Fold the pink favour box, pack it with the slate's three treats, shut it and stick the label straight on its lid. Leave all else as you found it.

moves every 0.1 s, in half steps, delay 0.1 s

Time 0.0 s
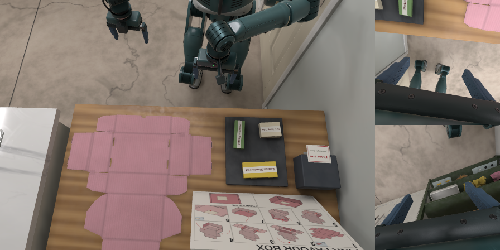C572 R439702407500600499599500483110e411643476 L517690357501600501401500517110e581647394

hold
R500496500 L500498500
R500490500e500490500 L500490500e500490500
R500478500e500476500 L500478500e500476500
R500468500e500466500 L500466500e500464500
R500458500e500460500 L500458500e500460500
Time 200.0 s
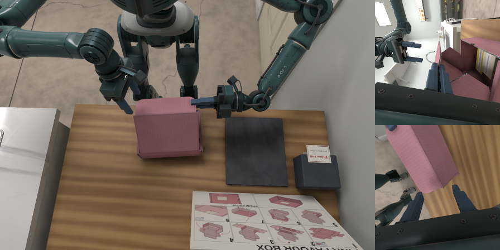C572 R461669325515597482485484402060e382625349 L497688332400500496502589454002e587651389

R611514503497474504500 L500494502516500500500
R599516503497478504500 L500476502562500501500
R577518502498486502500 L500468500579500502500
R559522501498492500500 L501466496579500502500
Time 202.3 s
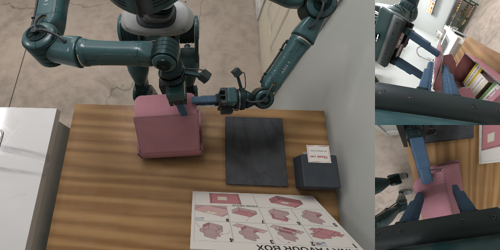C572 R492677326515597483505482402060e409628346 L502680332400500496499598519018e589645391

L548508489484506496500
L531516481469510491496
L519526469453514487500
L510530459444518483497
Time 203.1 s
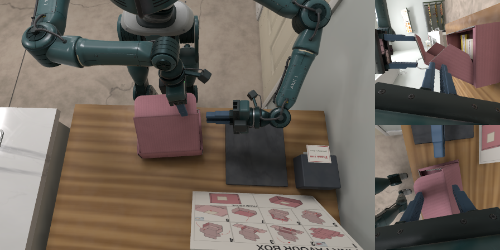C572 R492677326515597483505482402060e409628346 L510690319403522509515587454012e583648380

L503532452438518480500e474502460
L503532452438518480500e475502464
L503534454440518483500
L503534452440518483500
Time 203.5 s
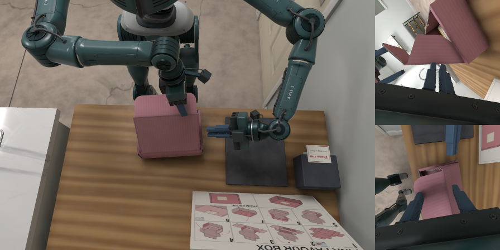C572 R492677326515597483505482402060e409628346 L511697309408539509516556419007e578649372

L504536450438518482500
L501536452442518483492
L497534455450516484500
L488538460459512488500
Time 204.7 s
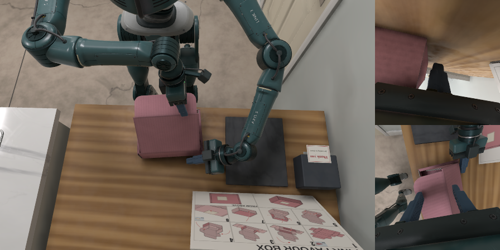C572 R492677326515597483505482402060e409628346 L493724292417556497504500400000e559662359

hold
hold
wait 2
L502502498
hold
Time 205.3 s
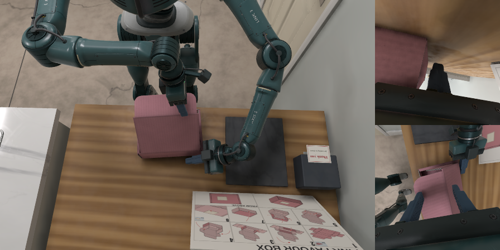C572 R492677326515597483505482402060e409628346 L493724292418556496504500400000e559662359

hold
hold
R506510503 L501502506
R511518506500498500500 L504502513500498500500
L505504517
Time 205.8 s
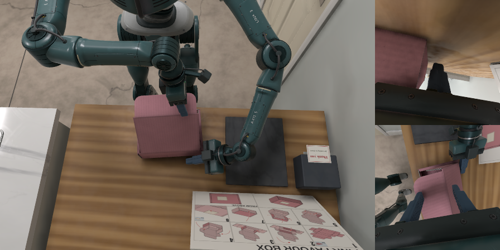C572 R492679327515597483505482402060e410629346 L493724293418556496504500400000e560662360

R506508501 L505504517
R500520498
R500536498
R499544494
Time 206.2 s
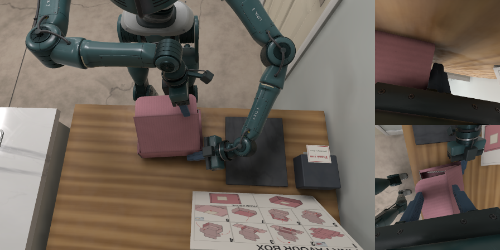C572 R493682327515597483506482402060e410631346 L494724295418556496505500400000e562662362

R500542488
R501540480 L500500500
R500538476
R500534476
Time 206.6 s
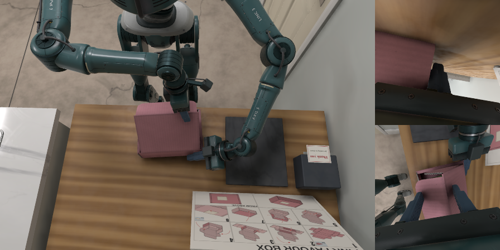C572 R493690325515597484506483402061e411635346 L494724295418556496505500400000e562662362

R499528480
R500528490
R500530500
R499532508496500499497
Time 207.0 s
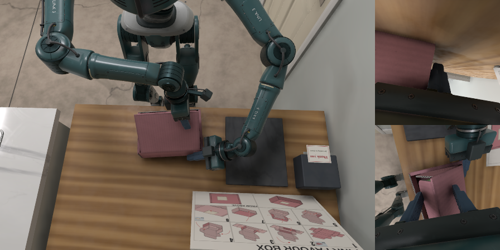C572 R493696322515597484506483402061e412638346 L494724295418556496505500400000e562662362

R500532510494500501500
R500530514492500501500
R500530516490500500500
R499530518
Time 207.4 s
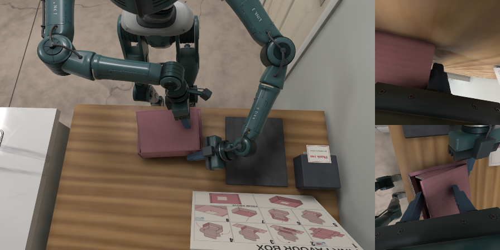C572 R493701324515596477506476403059e411639346 L494724295417556496505500400000e562662362

R500528516
R498518510
R499508504502500500503
R500504502
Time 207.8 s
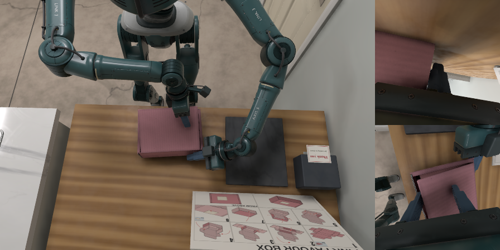C572 R493705326515596475506474404059e411641346 L494724295418556496505500400000e562662362

hold
hold
hold
R499508506496500499509 L519488493
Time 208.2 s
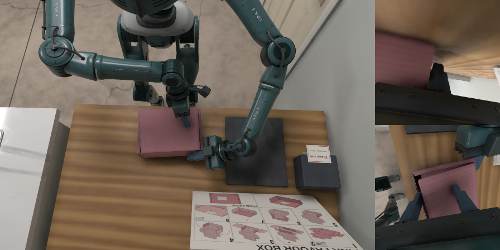C572 R493705327515596475506474404063e411641346 L494724295418556496505500400000e562662362

R498514512490500498517e500496500 L541474486e512480502
R500518516 L567458488e527468510
R499522518 L581450500498498498510
R499526518510500502500 L594452510493496491506
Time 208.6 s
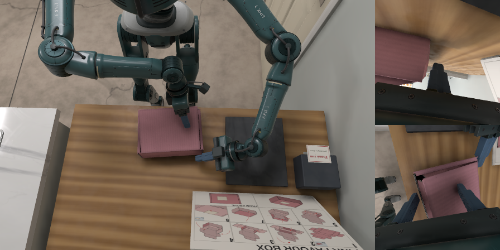C572 R493708329516594470506469405080e411641346 L507717294418557495506500400004e568656364

R500528516522500501500 L599460517488494486504
R500530512526500500500 L602470520483494479500
R500528510522500499500 L604476520482492475505
R501518506514500500500 L606478522480490473500
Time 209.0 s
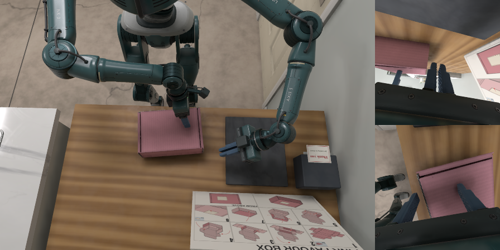C572 R493714332515598484506483402080e411645347 L528710298427567484510487401008e581648376

L606480524478490470504
L606480524476490470500
R499504504 L608480523476488470503
R500482502506502501500 L610482523478488470500
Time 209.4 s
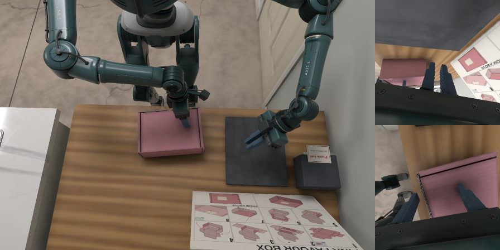C572 R493713332515598485506484401080e411646347 L550705304445577467513469406015e590641393

R496456499508506499497 L608484523478490470504
R489452492511516496500 L608484523476490470500
R478468486515530494497 L610488523477488468503
R469480477524544491500 L612494521477488468500
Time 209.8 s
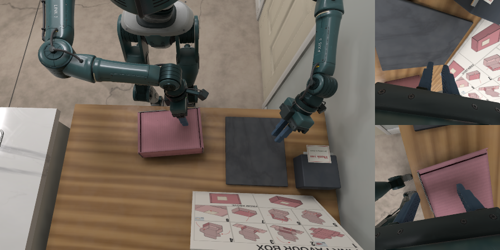C572 R490706331516598491494492401074e408643346 L573702309467580450511451414022e594637408

R462484470528556490497 L612496519477488468504
R458488467530562488500 L613502517476488470500
R458492469532562489497 L611504517476488470503
R458494467532562489500e476510500 L613508517477488468500e501498535
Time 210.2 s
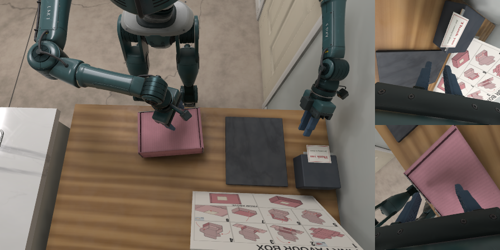C572 R482703324522597504453514413068e399645346 L596702313489575435505435424029e595633418

R461492466530562488497e456514507 L607508512478488470500
R461492466530562488500 L582518496483492477500
R458494467532562489497 L551530486490494486500
R459490463530562488500 L521518483495498493500
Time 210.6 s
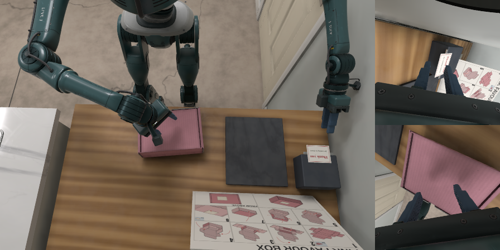C572 R474702317534593513422535448062e391648348 L614706313505567426498426433029e595635419

R459494463530562488497 L507508493
R461492466530560488500
R463492466530556488497
R477496478519536493500
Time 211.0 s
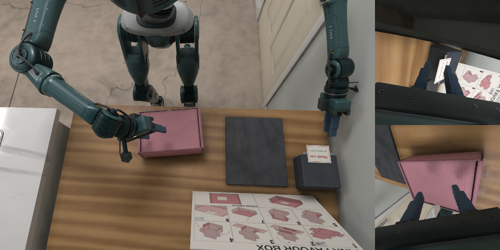C572 R466700310547587515413548495056e383651350 L615707313506567426497426433029e595635418

R491498491507514497497
hold
R500500500498500500497
hold
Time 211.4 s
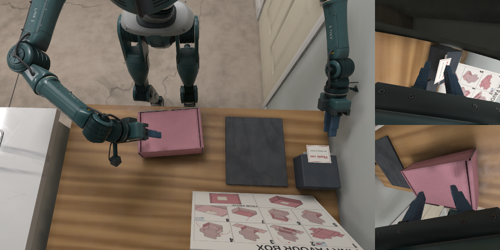C572 R465700308550586515413550502050e381651350 L615707313506567426497426433029e595635418

R500500500500500500497
hold
R502500500500498500497
R500500500
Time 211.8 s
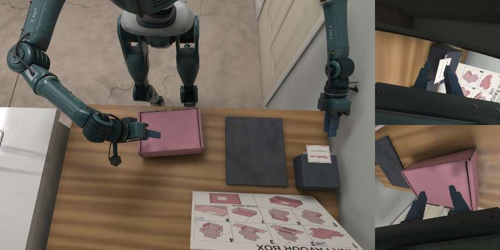C572 R465700308549586515413550502044e382651350 L614707313506567426497426433029e595635418

R500500500500500500497
hold
R500500500500500500497
hold
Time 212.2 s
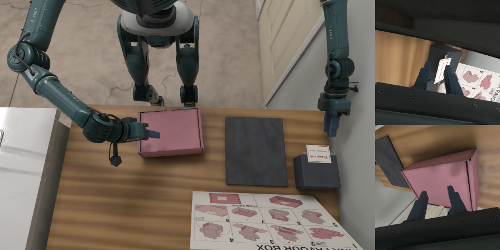C572 R465700308549586515413550502038e382651350 L614707312506567426497426433029e595635418

R500500500500500500497
hold
R500500500500500500497
hold
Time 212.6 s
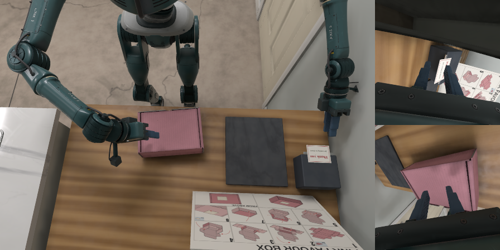C572 R465700308549586515413550502032e382651350 L614707312506567426497426433029e595635418

R500500500500500500497
hold
R500500500500500500497
hold
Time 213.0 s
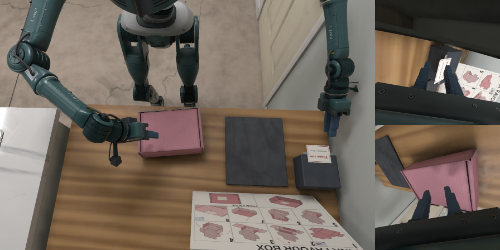C572 R465700308549586515413550502026e382651350 L614707312506567426497426433029e595635418

R500500500500500500497
hold
R500500500500500500497
hold
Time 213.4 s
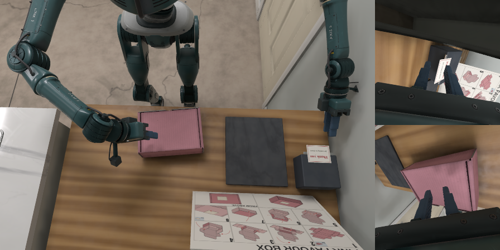C572 R465700308549586515413550502020e382651350 L614707313506567426497426433029e595635418

R500500500500500500497
hold
R500500500500500500497
hold
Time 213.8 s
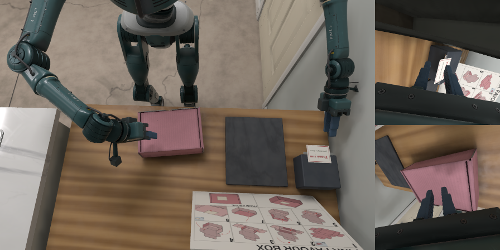C572 R465700308549586515413550502014e382651350 L614707313506567426497426433029e595635418

R500500500500500500497
hold
R500500500500500500497
hold
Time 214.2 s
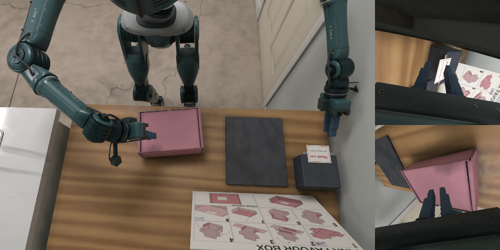C572 R465700308549586515413550502007e382651350 L614707313506567426497426433029e595635418

R500500500500500500497
hold
L499506492
L496518475
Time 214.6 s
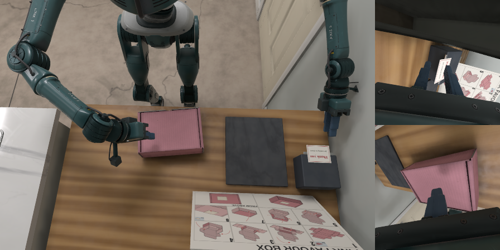C572 R465700308549586515413550502000e382651350 L614707312506567426497426433029e595636417

L492528460
L493524456
L496516459500498500495
L498506461
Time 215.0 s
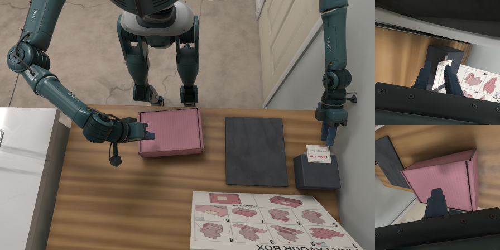C572 R465700308549586515413550502000e382651350 L613712304506567426497426433024e594638407

L499502469
L500500484
hold
hold
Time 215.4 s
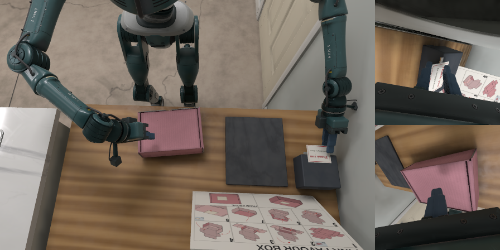C572 R465700308549586515413550502000e382651350 L613712300507567426498426433024e593638404

L500500498500500500476
hold
hold
R500502500
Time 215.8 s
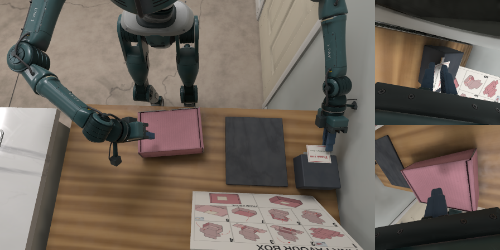C572 R465700309550586515413550502000e382651350 L613712301507567426498426433004e593638404

hold
hold
hold
hold
L498490500
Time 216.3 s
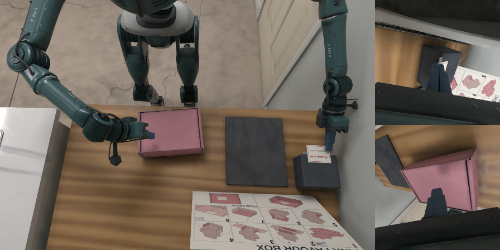C572 R465700309550586515413550502000e381652350 L613711300507567426498426433000e593638404

L493476503
L472460508
L448446512
L420442518496502501500
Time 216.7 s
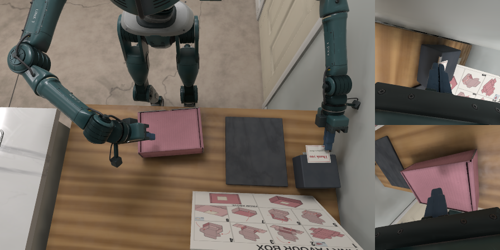C572 R465700308549586515413550502000e381652350 L609707301508568427498427432000e594637408

L402444519495502503500
L388454519
L390480520
L388492517499500504500
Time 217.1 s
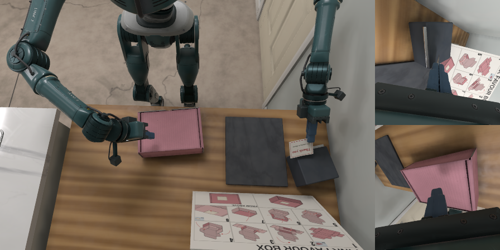C572 R465700309549586515413550502000e381651351 L588698304507567426498426433000e595636415

L388494519
L387494521
L388498519500500502500
L388500517
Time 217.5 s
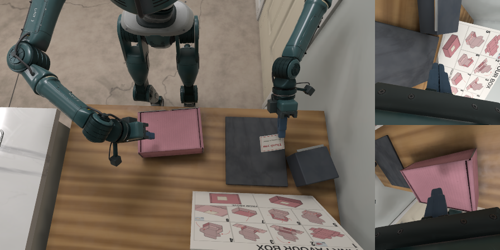C572 R465700309549586515413550502000e382652350 L564697308506566426500425433000e594636411

L388500517
L388498519502500502500
L390500520501498504500
L390500520
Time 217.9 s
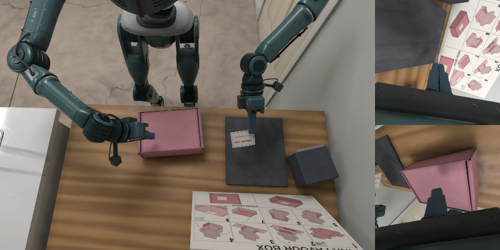C572 R465700309549586515413550502000e382652350 L541697312506567426501426433000e592638399

L388500517e466514408
L390502518500500502500e454514402
L392502518
L406502516
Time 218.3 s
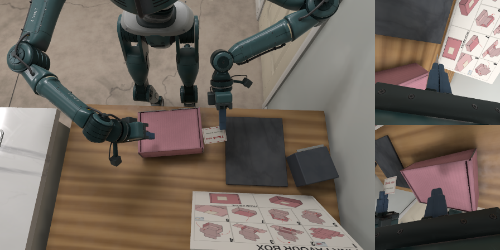C572 R465700308549586515413550502000e381652350 L518697315506567426503426433000e584642379

L421502514
L429506511500498502500
L431508512
L431508512
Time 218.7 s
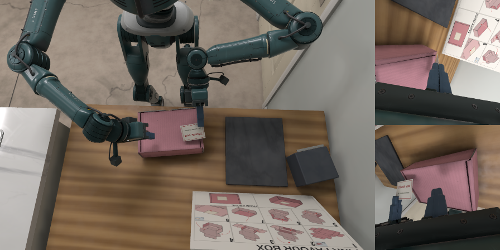C572 R465700308549586515413550502000e381652350 L502698318506567426504425434000e572647365

L429510511e435514446
L429510511502500502500e433514451
L433508512
L458506510
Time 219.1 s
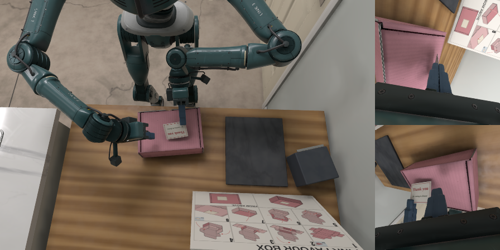C572 R465700308549586515413550502000e381652350 L487700320505567426504426433000e558651355

L483502504
hold
hold
L502512500499508508500
